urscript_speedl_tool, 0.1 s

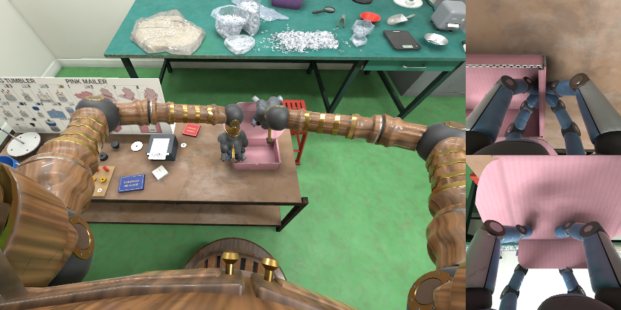R 147 688 658, -1 66 75, -71 -53 46, 67, tips 0 -41 178, 41 1 178, -3 46 180, -45 2 179. L 0 832 502, 0 100 0, -69 0 -72, 9, tips 0 14 172, 14 -4 172, 4 -14 171, -10 4 170. Base. Camera 858, 0 85 52, 100 0 0

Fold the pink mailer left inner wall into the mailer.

speedl(in_tool([0.048, -0.048, 0.118, 0.42, 0.48, 0.05]), a=5) # right
rq_move(173) # right
set_thumb([0.000, 0.000, 0.000]) # right
set_index([0.014, 0.003, 0.006]) # right
set_middle([0.007, -0.012, -0.010]) # right
set_ring([0.005, -0.011, -0.001]) # right
speedl(in_tool([0.000, 0.000, 0.000, 0.00, 0.00, 0.00]), a=5) # left
rq_move(255) # left
set_thumb([0.000, 0.000, 0.000]) # left
set_index([0.000, 0.000, 0.000]) # left
set_middle([0.000, 0.000, 0.000]) # left
set_ring([0.000, 0.000, 0.000]) # left
set_base([0.000, 0.000, 0.00])
